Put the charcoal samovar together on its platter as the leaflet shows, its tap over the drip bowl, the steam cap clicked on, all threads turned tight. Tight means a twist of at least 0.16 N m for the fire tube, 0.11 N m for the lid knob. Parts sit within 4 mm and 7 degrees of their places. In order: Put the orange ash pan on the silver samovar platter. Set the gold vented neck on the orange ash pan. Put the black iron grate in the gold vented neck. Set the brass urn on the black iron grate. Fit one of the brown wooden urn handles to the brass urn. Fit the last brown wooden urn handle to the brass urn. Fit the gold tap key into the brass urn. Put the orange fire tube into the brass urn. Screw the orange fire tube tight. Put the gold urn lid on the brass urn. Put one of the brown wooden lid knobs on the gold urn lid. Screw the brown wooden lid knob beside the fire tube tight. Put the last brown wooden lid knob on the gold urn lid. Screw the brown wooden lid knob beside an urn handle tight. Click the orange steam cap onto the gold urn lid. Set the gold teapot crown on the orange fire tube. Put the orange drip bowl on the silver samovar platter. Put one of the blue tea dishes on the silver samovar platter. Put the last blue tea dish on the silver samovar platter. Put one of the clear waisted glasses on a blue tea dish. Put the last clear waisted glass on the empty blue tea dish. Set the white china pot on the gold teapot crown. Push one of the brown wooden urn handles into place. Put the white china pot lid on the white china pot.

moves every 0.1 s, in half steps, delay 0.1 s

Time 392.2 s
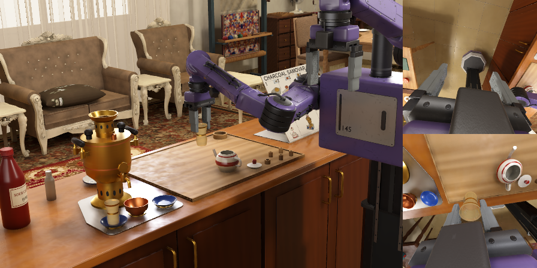C517 R494637713500600500572500570043e550610658 L569569563500600500430500572094e629558602

R451532436e502538502
R433542413e502540502
R422552398e502534502
R417556390e500514502
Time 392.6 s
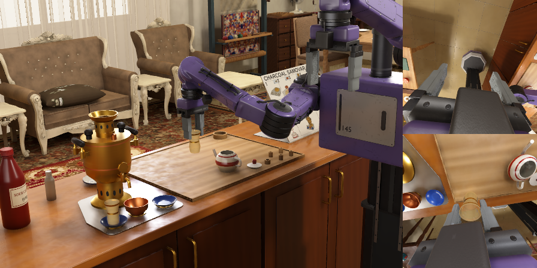C517 R486641704500600500572500570043e551615658 L569569562500600500430500572094e628559602

R415558384e494496502
R413558384
R415556386
R422554396
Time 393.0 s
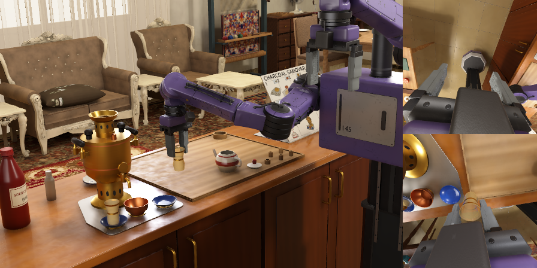C517 R473650686501600500572499570043e550616659 L569569563500600500431500572094e629558602

R438556419e473512518
R458558443e479526516
R478550470e489528511
R489540487
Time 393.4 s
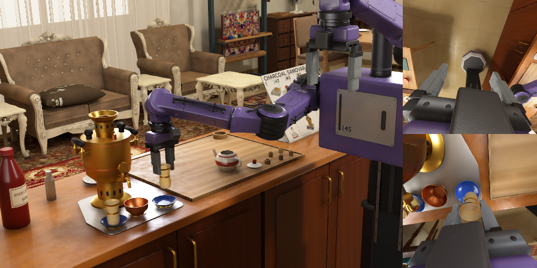C517 R464659674501600500572499570043e546617661 L569569562500600500430500572094e629558602

hold
hold
R500504500
hold
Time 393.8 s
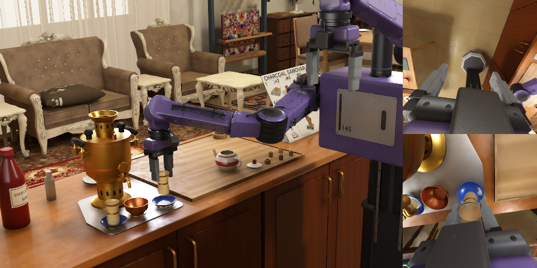C517 R463663673500600500572500570043e546620662 L569569563500600500430500572094e629558602

hold
hold
R500514500
R500528498
R502534498
